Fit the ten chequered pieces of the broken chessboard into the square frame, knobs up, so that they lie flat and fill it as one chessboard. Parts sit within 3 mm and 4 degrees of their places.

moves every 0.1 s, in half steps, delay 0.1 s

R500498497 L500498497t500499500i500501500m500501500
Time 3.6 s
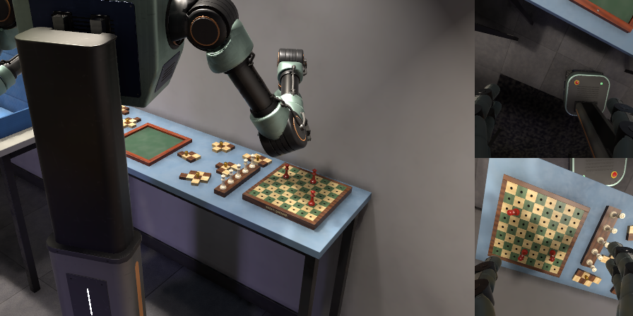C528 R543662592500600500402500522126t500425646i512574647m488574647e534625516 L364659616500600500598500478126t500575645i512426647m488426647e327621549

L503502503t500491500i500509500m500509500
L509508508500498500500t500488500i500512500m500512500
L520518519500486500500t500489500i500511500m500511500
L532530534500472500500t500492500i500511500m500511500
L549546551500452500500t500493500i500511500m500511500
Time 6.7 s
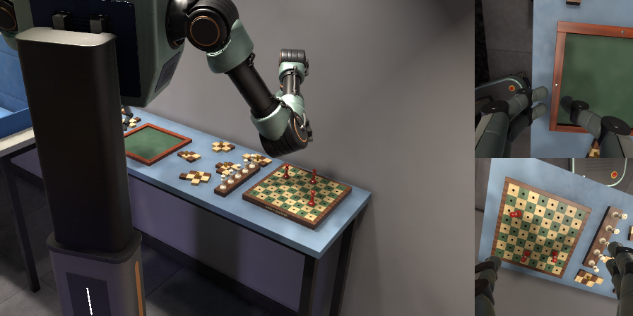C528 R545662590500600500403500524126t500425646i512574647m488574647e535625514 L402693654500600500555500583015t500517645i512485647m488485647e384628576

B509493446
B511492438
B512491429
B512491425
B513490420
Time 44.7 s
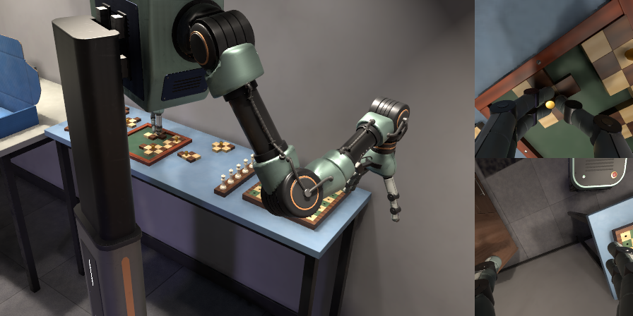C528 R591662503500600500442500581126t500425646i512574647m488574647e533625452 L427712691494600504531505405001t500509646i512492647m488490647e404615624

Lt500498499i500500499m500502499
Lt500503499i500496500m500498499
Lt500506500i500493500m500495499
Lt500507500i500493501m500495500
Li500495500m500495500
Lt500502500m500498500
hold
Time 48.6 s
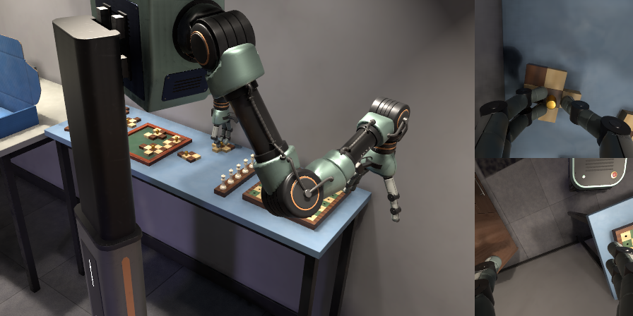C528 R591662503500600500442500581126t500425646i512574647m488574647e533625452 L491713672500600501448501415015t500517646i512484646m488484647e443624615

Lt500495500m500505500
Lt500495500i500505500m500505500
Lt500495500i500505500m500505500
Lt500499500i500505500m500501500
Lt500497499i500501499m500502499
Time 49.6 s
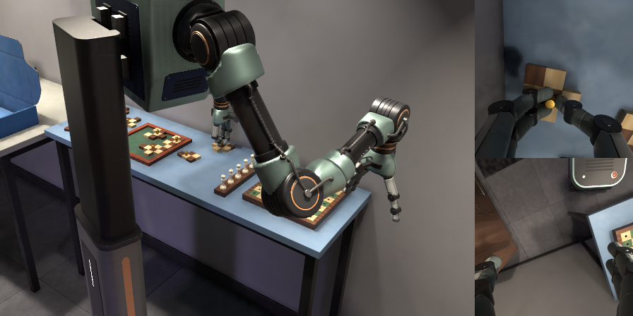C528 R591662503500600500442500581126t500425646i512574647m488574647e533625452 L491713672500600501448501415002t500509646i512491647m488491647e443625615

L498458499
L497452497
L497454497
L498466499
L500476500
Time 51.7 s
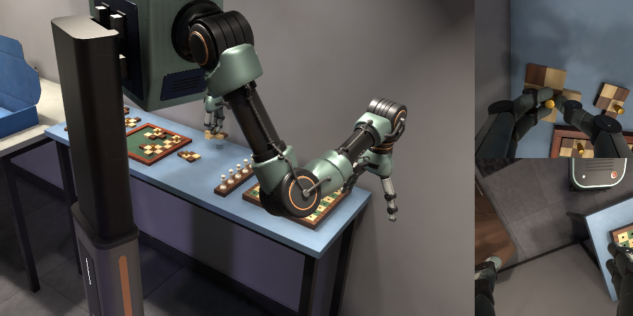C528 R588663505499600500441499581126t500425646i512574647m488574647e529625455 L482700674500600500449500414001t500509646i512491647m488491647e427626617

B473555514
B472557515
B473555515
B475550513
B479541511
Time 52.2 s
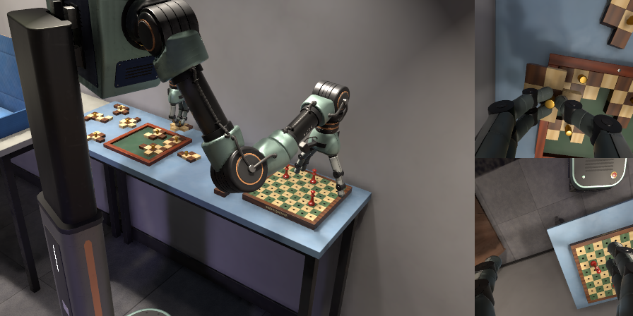C528 R556662530500600500437500578126t500425646i512574647m488574647e501625476 L442701692501600500453500412001t500509646i512491647m488491647e390626632

B484532508
B491518505
hold
hold
hold
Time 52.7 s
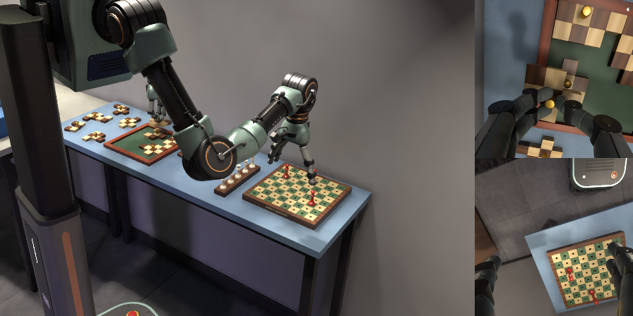C528 R544662538500600500435501576126t500425646i512574647m488574647e492625482 L426701698501600500455500411001t500509646i512491647m488491647e379626636

hold
hold
hold
hold
hold
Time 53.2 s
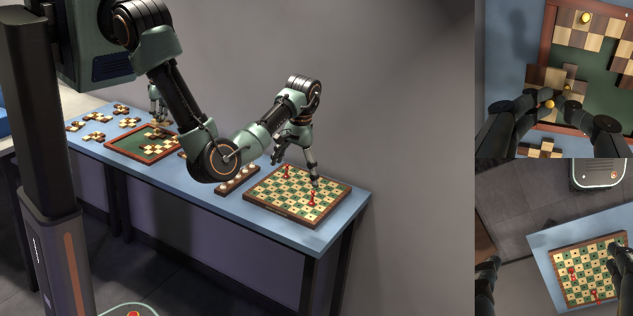C528 R546662537500600500435500576126t500425646i512574647m488574647e493625482 L428701697500600500455500411001t500509646i512491647m488491647e379626636

hold
hold
L494490495500502500500
L488486490500508500500
L479486485500526500500
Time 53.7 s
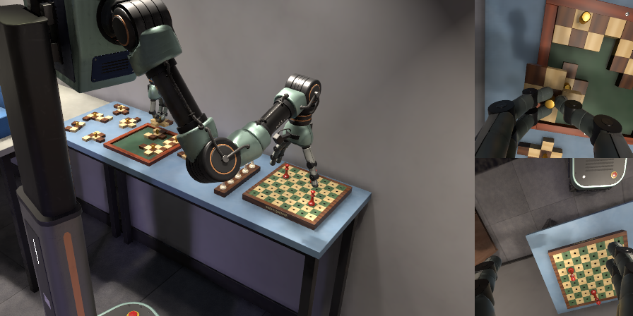C528 R546662537500600500435500576126t500425646i512574647m488574647e493625482 L428700697500600500455500411001t500509646i512491647m488491647e378626636

L478490482501548498500
L477492481501568498500
L477494481501582498500
L474496481501590498500
L474496481500592497500
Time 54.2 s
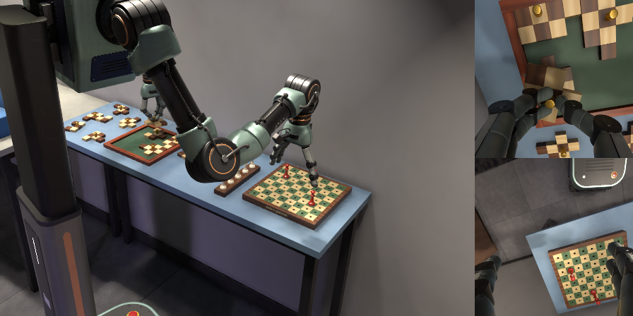C528 R546662537500600500435500576126t500425646i512574647m488574647e493625482 L422698693501600501420501440001t500509645i512491647m488491647e370627633

L474496481498592499500
L475496480498594499500
L475498480500592497500
L475498480500592497500
L477498481498590499500
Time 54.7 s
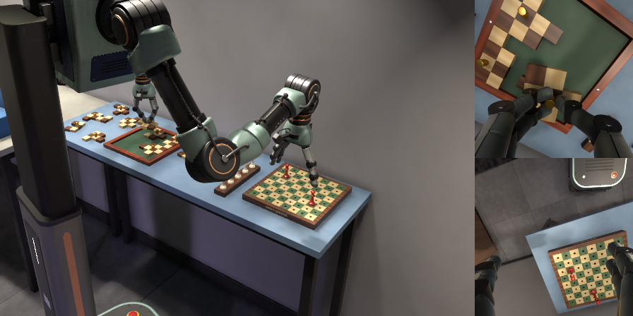C528 R546662537500600500435500576126t500425646i512574647m488574647e493625482 L416698688503600499402503518001t500509645i512491647m488491647e361627631

L474498481500592500500
L477498481498592499500
L475500480498594499500
L477498481498592499500
L475500480497592500500
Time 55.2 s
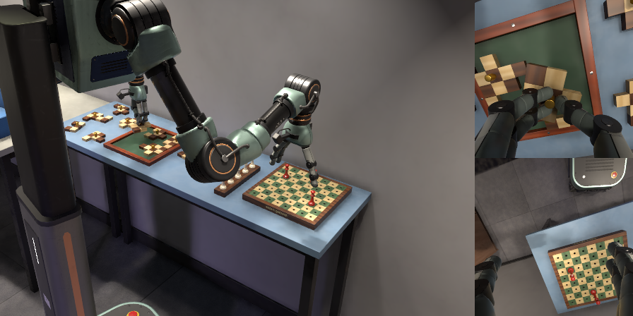C528 R546662537500600500435500576126t500425646i512574647m488574647e493625482 L411698683502600496446504584001t500509645i512491647m488491647e354625630

L475500480497594500500
L475502480497592500500
L471504476500588500500
L466512472500580500500
L463528472500552500500
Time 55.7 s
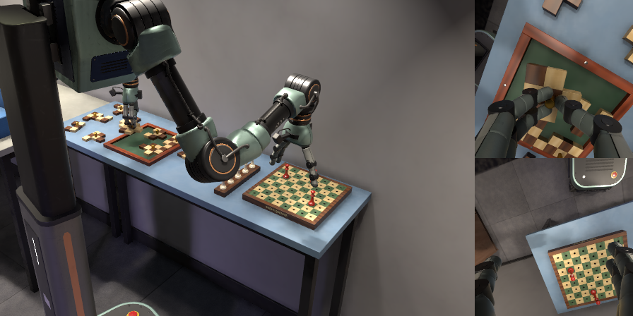C528 R546662537500600500435500576126t500425646i512574647m488574647e493625482 L404699678497600494523506597001t500509645i512491647m488491647e349624628

L471542476
L482542485
L495528493500500500500
L500512500
hold
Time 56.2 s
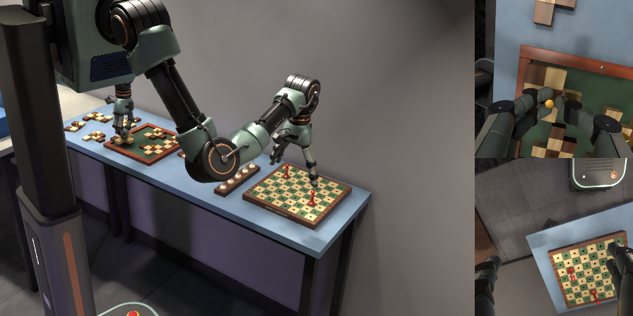C528 R546662537500600500435500576126t500425646i512574647m488574647e493625482 L398707673496600495545506589001t500509645i512491647m488491647e346625623

hold
L497498497
hold
hold
L500498500499500502500
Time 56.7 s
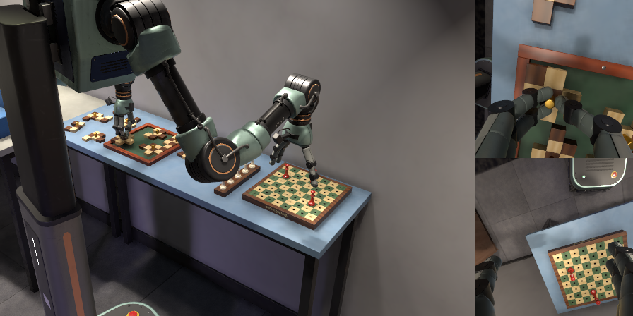C528 R546662537500600500435500576126t500425646i512574647m488574647e493625482 L398708673496600495545506589001t500509645i512491647m488491647e346626623

L500500500496500502500
L498504499
L498506499
L498504499
L498504499
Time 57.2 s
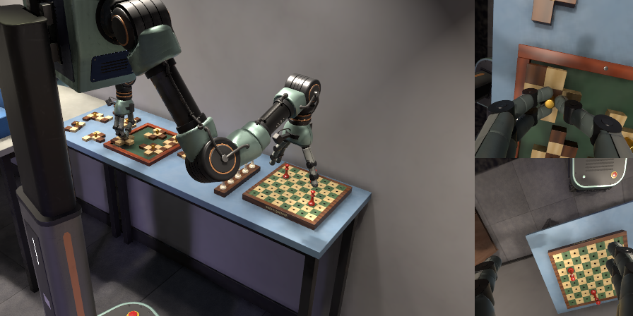C528 R546662537500600500435500576126t500425646i512574647m488574647e493625482 L398709673495600493545508589001t500509645i512491647m488491647e348626623

L498504499
L500506500
L498508499
L495510496
L493508496
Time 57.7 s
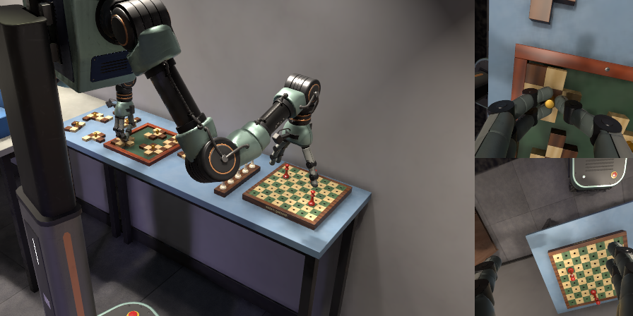C528 R546662537500600500435500576126t500425646i512574647m488574647e493625482 L398711674495600493545508589001t500509645i512491647m488491647e349627623

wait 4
Lt500497499
Lt500500499i500500499m500500499
Lt500505500i500496500m500496499
Lt500507500i500494500m500494500
Lt500507500i500494500m500494500
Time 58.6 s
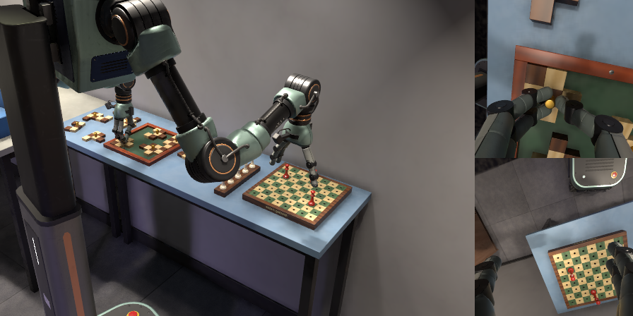C528 R546662537500600500435500576126t500425646i512574647m488574647e493625482 L397712673495600493545508589004t500511645i512490646m488490647e349627623

Lt500504500
Lt500501500m500499500
hold
L498496499
L498486499
L503470497
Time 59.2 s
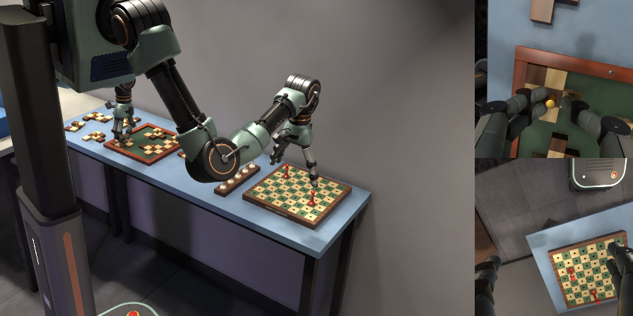C528 R546662537500600500435500576126t500425646i512574647m488574647e493625482 L397712673495600493545508589015t500517645i512484646m488485647e349627623

L511448493i500501500
L530438486
L567448475501502498500
L603470463503504497500
L625486456504504498500
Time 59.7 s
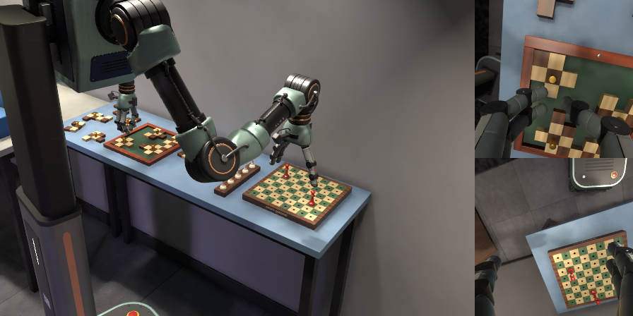C528 R546662537500600500435500576126t500425646i512574647m488574647e493625482 L404701671496600494545507589015t500517645i512485646m488485647e348626623

L630494452504504498500
L628498452505506497500
L628498452505506497500
L624500454505504497500
L613506458503504497500
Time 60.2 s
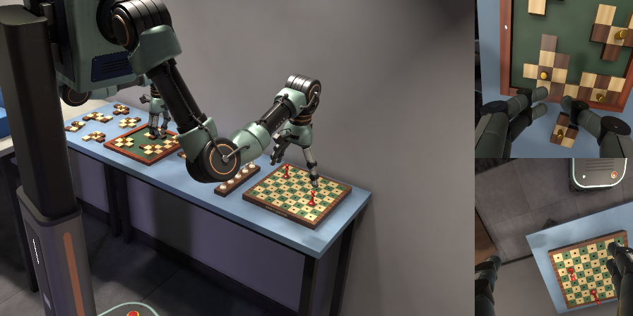C528 R546662537500600500435500576126t500425646i512574647m488574647e493625482 L438699660498600498549503587015t500517645i512485646m488485647e378636609

L595518464503504497500
L567526475
L536528485
L512522495501500498500
L498514499
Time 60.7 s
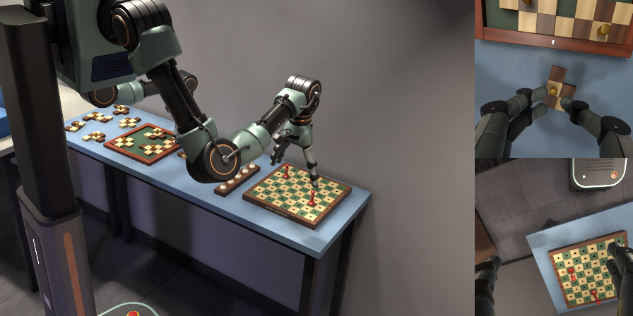C528 R546662537500600500435500576126t500425646i512574647m488574647e493625482 L460704652499600500551501586015t500517645i512485646m488485647e398635603

L497502500
hold
hold
hold
hold
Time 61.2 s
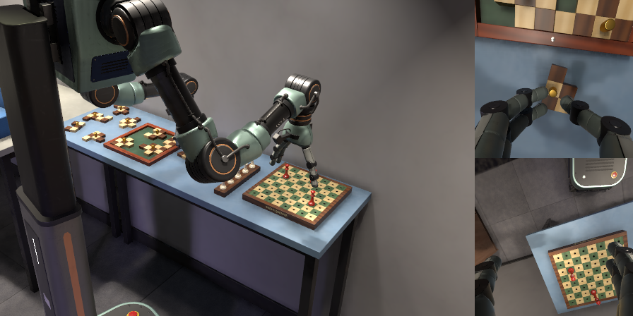C528 R546662537500600500435500576126t500425646i512574647m488574647e493625482 L460706652499600500551500586015t500517645i512485646m488485647e398635603

L497500500
L497500503
hold
hold
hold
L498504499
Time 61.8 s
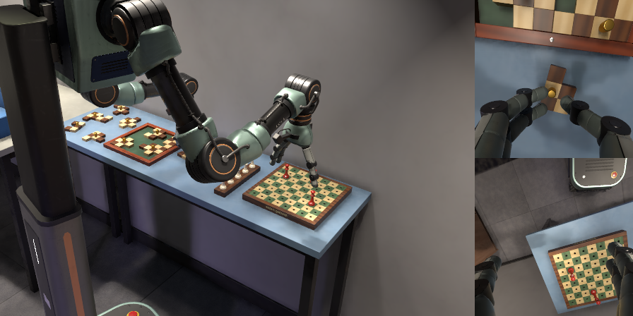C528 R546662537500600500435500576126t500425646i512574647m488574647e493625482 L460706652500600500551500586015t500517645i512485646m488485647e399635603

L498512499
L498524499
L497532500
L497528500
L497518500
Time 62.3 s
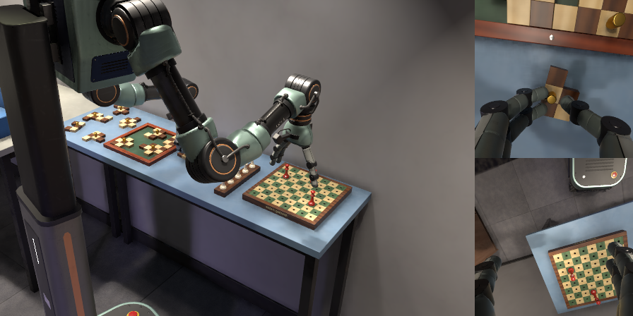C528 R546662537500600500435500576126t500425646i512574647m488574647e493625482 L460712652499600500551500586015t500517645i512485646m488485647e399634604

L497508500
hold
hold
Lt500496500i500504500m500505500
Lt500495500
Lt500495500i500505500m500506500
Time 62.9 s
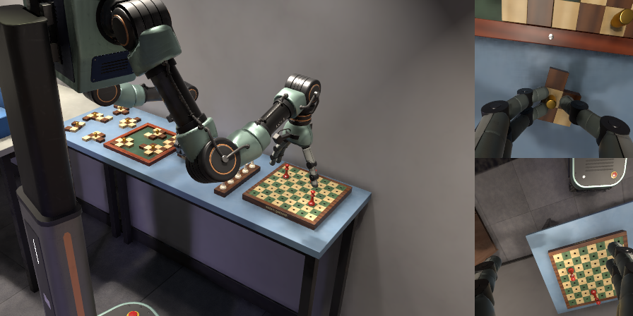C528 R546662537500600500435500576126t500425646i512574647m488574647e493625482 L460713652500600500551500586011t500515645i512486647m488487647e400634605

Lt500495500i500505500m500506500
Lt500495500i500505500m500506500
Lt500500499i500502500m500500499
Lt500497498i500502499m500503498
Lt500496498
hold
L498488499i500502499
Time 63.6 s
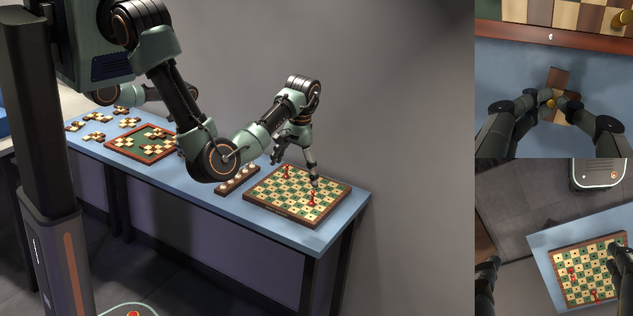C528 R546662537500600500435500576126t500425646i512574647m488574647e493625482 L460713652500600500551500586003t500511645i512491647m488492646e400634605

L498476499i500503499
L498460499
L497448500
L497454500
L498466499
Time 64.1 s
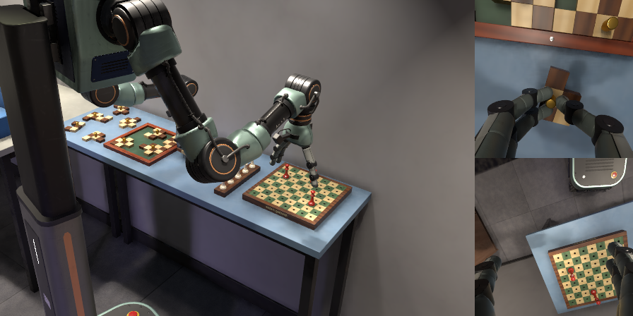C528 R546662537500600500435500576126t500425646i512574647m488574647e493625482 L460706652500600500551500586002t500510645i512491647m488492646e398635603

L498484499
hold
L497498500
hold
hold
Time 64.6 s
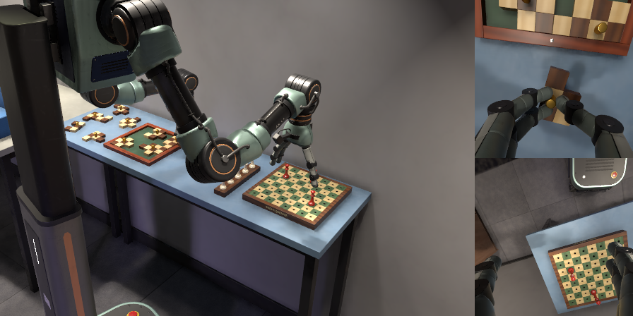C528 R546662537500600500435500576126t500425646i512574647m488574647e493625482 L460702652500600500551500586002t500510645i512491647m488492646e398635602

L494490501
L489484501
L471480504500498497500
L448480506500496497500
L420484512498494499500
L402490515498492499500
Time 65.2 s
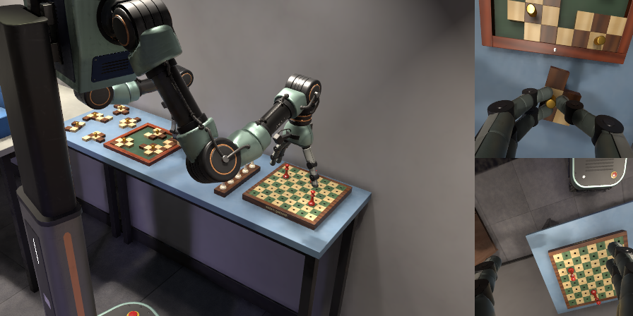C528 R546662537500600500435500576126t500425646i512574647m488574647e493625482 L455699653501600500550500587002t500510645i512491647m488492646e393636602

L384496518497490497500m500501500
L380500520498488496500
L378500519498488496500
L379502517498488496500
L385508516497490497500
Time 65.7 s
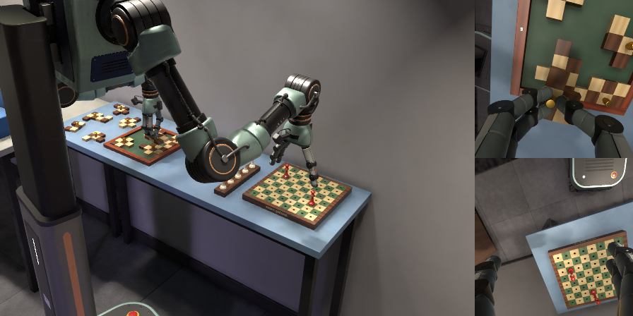C528 R546662537500600500435500576126t500425646i512574647m488574647e493625482 L427698657503600499542500591002t500510645i512491647m488491647e363635608

L399518515497494497500
L427534510498496499500
L456544506
L483538502
L496526499
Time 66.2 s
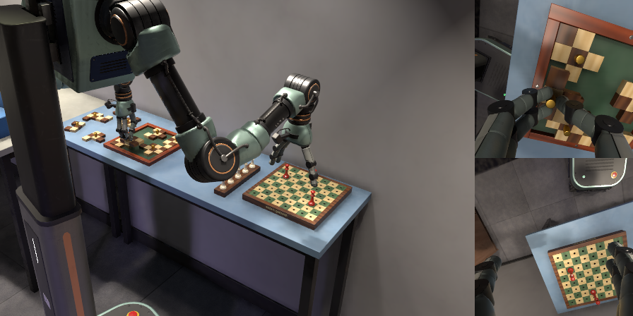C528 R546662537500600500435500576126t500425646i512574647m488574647e493625482 L405704660505600497537501593002t500510645i512491647m488491647e341626614

L500512497
hold
hold
hold
hold
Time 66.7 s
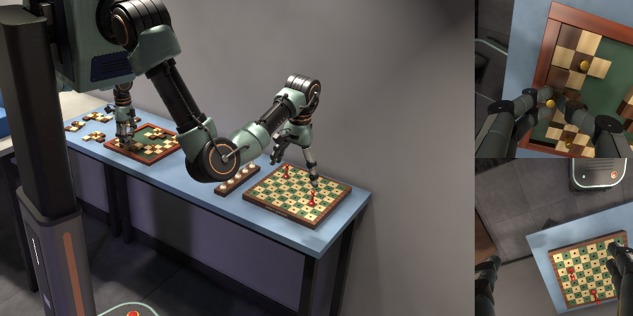C528 R546662537500600500435500576126t500425646i512574647m488574647e493625482 L404708660505600498537500593002t500510645i512491647m488491647e342627613

L499498502498498499500
L499500502497494500500
hold
L498502499498498499500
L498502499
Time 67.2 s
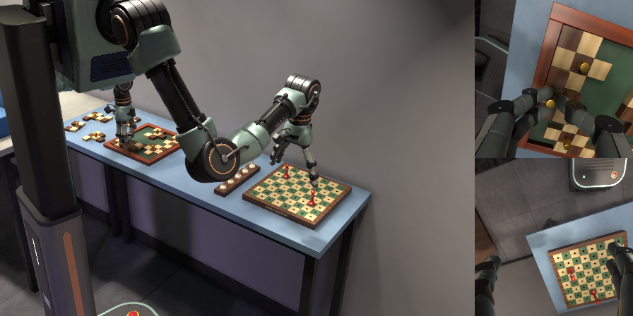C528 R546662537500600500435500576126t500425646i512574647m488574647e493625482 L404708661505600496535502594002t500510645i512491647m488491647e343627614

L497502497
L498502499
L499504502
L499506502
L498508499
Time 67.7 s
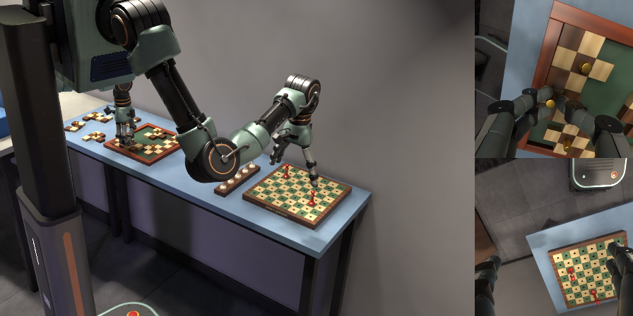C528 R546662537500600500435500576126t500425646i512574647m488574647e493625482 L404709661506600496534502594002t500510645i512491647m488491647e343627614

L498510499
L498508499
L500504497
hold
L498500499
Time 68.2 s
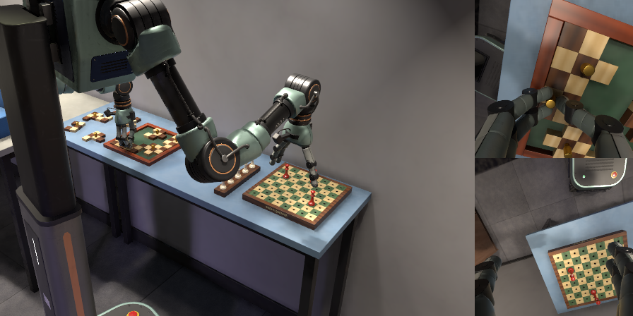C528 R546662537500600500435500576126t500425646i512574647m488574647e493625482 L404712661506600496535502594002t500510645i512491647m488491647e344628613

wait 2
L500502497500498500500t500498499i500504498
L503506497
hold
Lt500497499i500502500m500503499
hold
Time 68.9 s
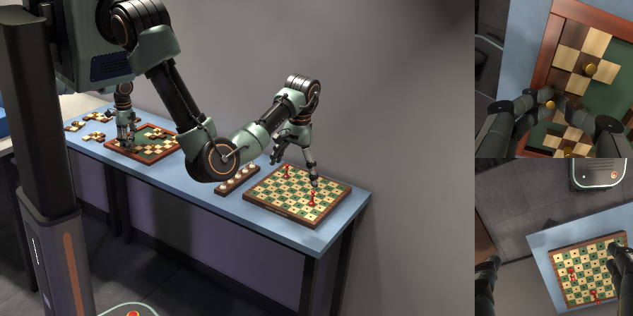C528 R546662537500600500435500576126t500425646i512574647m488574647e493625482 L404712660505600496534502594002t500510645i512491646m488492647e345628613

hold
L500498500
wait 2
L498500499
Li500502499
Lt500498499i500501499m500502499
Lt500502500i500497500m500497500
Lt500505500i500494500m500494500
Lt500506501i500494501m500493500
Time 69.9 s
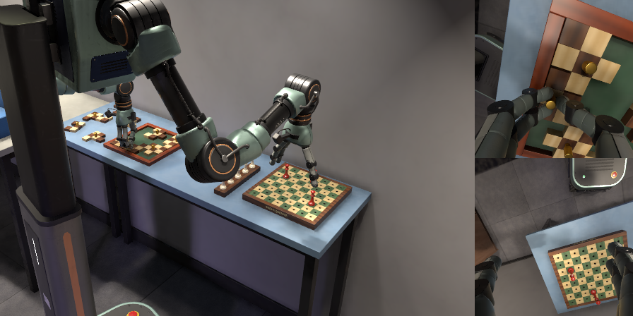C528 R546662537500600500435500576126t500425646i512574647m488574647e493625482 L405712660505600496534502594003t500511645i512491646m488491647e345628613

Lt500506501i500494501m500494500
Lt500505501m500497500
L497500500t500504500i500497500
Li500499500
L497494500t500503500i500501500
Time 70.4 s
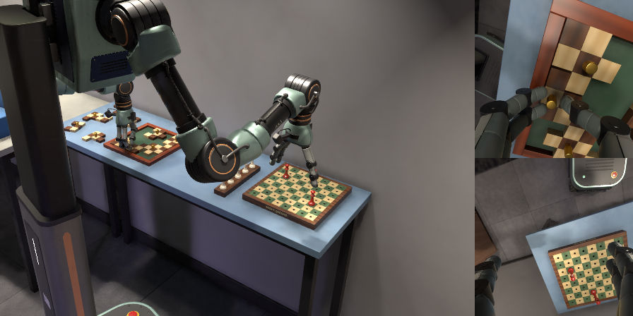C528 R546662537500600500435500576126t500425646i512574647m488574647e493625482 L405712660506600496534502594016t500517645i512484647m488484647e345628613

L498486499
L496466499t500500501
L490444502500498500500t500498500
L465440520502496501500
L432450542502492504500
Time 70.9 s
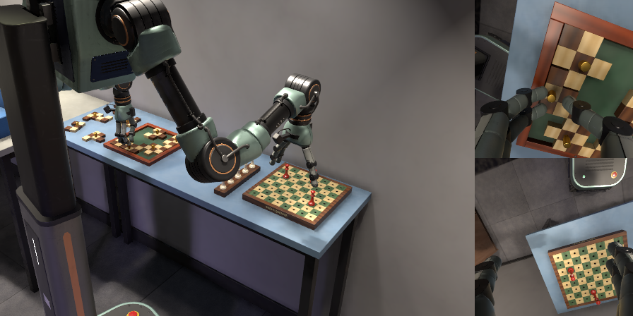C528 R546662537500600500435500576126t500425646i512574647m488574647e493625482 L404706661505600496533502594017t500518646i512484647m488484647e341626615

L406472557502488504500t500499500
L393486567502486504500
L393498567502484504500
L397502565503486503500
L411512554503488503500
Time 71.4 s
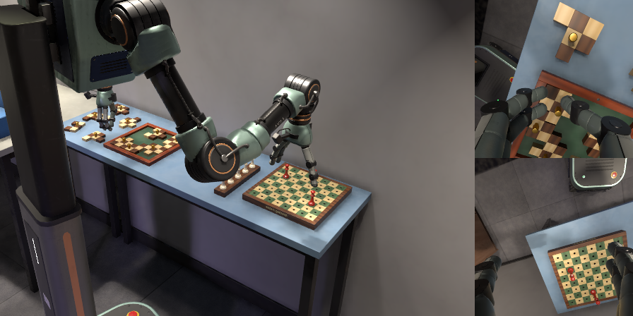C528 R546662537500600500435500576126t500425646i512574647m488574647e493625482 L381699675502600499523501597016t500517645i512484647m488484647e325605631

L430524541503492503500
L457530524
L480526512502498501500
L494516501
hold
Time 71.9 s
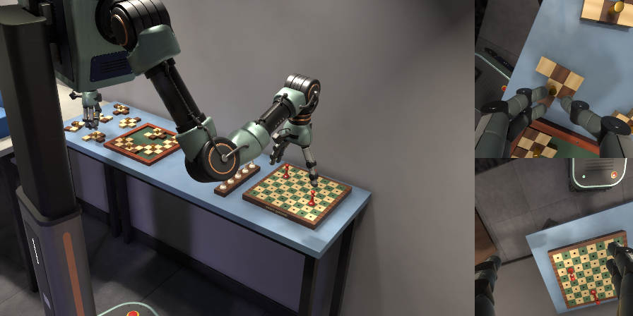C528 R546662537500600500435500576126t500425646i512574647m488574647e493625482 L366705685501600500517500599015t500517646i512484647m488484647e324602634

hold
hold
L498498499
hold
L500498497
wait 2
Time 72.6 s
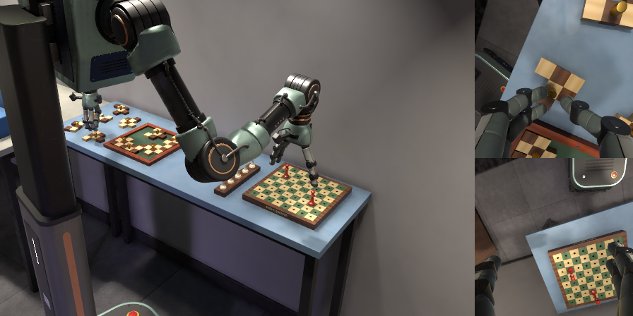C528 R546662537500600500435500576126t500425646i512574647m488574647e493625482 L366706685500600500517499599015t500517646i512484647m488484647e324603633

L500504497
L500512500
L500524500
L500532500
L500528500
